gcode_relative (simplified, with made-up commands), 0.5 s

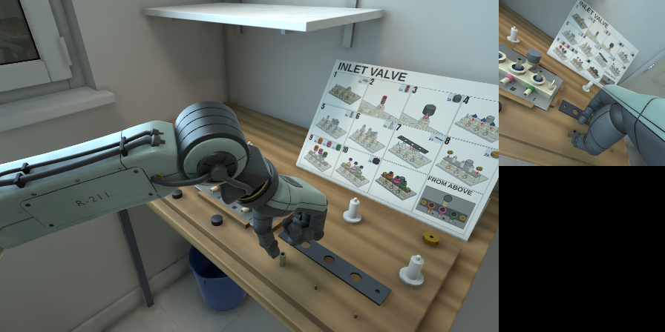R 189 -441 73, 0 0 -100, 45 -89 0, 11, tips 19 35 149, 21 77 150, 8 53 89, -13 48 80. Base. Camera -176 -351 448, 85 -8 -52, -11 -99 -2

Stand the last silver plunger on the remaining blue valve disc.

G91 G1 X-0.1 Y0.3 Z-15.5 A0.5 B0.0 C0.0 S10.4
